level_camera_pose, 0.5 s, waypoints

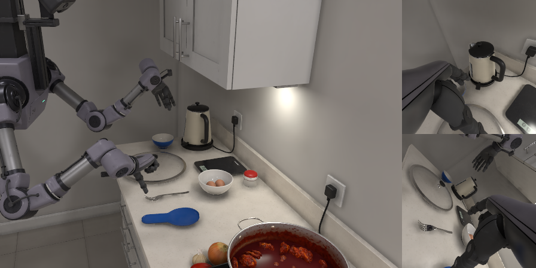R -168 663 1147, 40 87 30, 15 -38 91, 71, tips 15 -12 123, 26 104 124, 5 43 74, -11 40 66, -27 38 60. L -127 534 1590, 37 91 -17, -3 -17 -98, 96, tips 15 12 123, 26 -105 124, 5 -106 125, -16 -106 122, -40 -102 103. Base. Camera 830, 1 39 92, 100 -3 0
R458666537540587530515462591071t500500500i500500500m500500500r500500500l500500500 L468634647537591483497483402096t500500500i500500500m500500500r500500500l500500500 B500500500

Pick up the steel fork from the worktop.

R462670542531592525511471595058t500509501i499486501m500500501 L468633648
